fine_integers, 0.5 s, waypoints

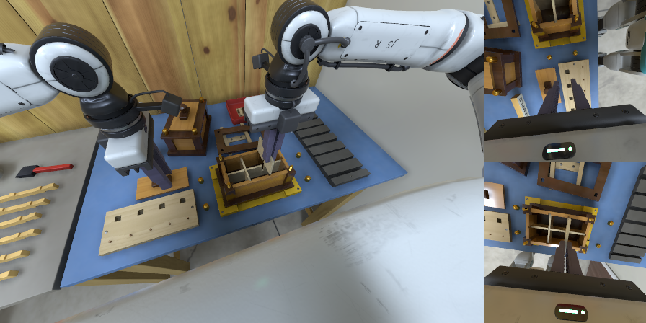R 361 -174 1011, 0 1 -100, -2 -100 -1, 5. L 389 89 999, 0 0 -100, -100 3 0, 30. Base. Head -19 54. Camera 139 -24 1340, 56 -19 -81, -32 -95 0
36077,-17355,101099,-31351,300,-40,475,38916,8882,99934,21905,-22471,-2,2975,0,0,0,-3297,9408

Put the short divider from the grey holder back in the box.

36316,-17331,97714,-31357,325,-29,0,38921,8836,99909,21942,-22438,21,2975,-56,0,2,-3292,9409
